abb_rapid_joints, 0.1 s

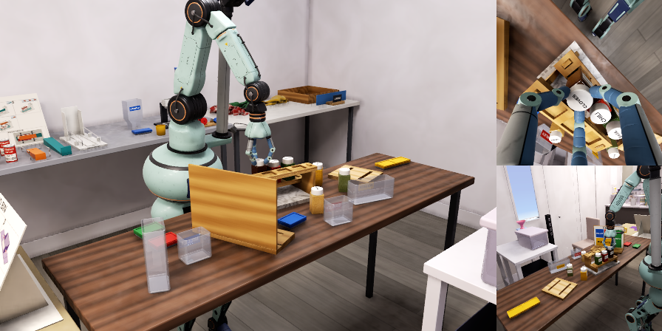R joints -19 5 136 -5 31 -79, 293 102 960, 1 0 -100, -20 98 0, 34, tips 0 -24 146, 22 13 146, -22 13 146. Torso joints 282. Base. Camera 1535 -922 1470, -75 59 -31, 62 78 -2
MoveAbsJ [-18.8,5.0,136.4,-5.1,30.9,-78.7], vmax, fine, tool0;
g_MoveTo 33.7;
Set_thumb [0.0,-23.9,146.5];
Set_index [22.0,12.9,146.0];
Set_middle [-21.6,12.9,146.1];
Set_torso [282.0];
Set_base [0.0,0.0,0.0];

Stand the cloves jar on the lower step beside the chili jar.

MoveAbsJ [-18.0,5.6,135.9,-3.7,31.1,-80.8], vmax, fine, tool0;
g_MoveTo 19.2;
Set_thumb [0.0,-9.7,140.5];
Set_index [4.3,2.9,137.2];
Set_middle [-2.8,1.9,136.3];
